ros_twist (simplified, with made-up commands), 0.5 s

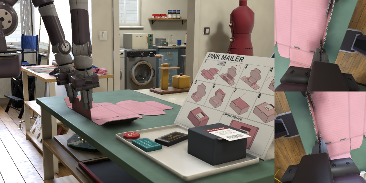R 381 -146 58, 14 13 -98, 99 -7 13, 8. L 388 10 52, 15 -16 -98, -99 1 -15, 8. Base. Camera -171 -1378 357, 53 83 -18, 85 -53 0

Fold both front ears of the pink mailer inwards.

right_twist: {linear: {x: -0.028, y: 0.004, z: 0.000}, angular: {x: 0.00, y: 0.00, z: 0.12}}
right_gripper: {position: 0.004}
left_twist: {linear: {x: -0.048, y: 0.003, z: 0.000}, angular: {x: -0.01, y: 0.00, z: 0.11}}
left_gripper: {position: 0.000}
cmd_vel: {linear: {x: 0.048, y: 0.040}, angular: {z: -0.127}}
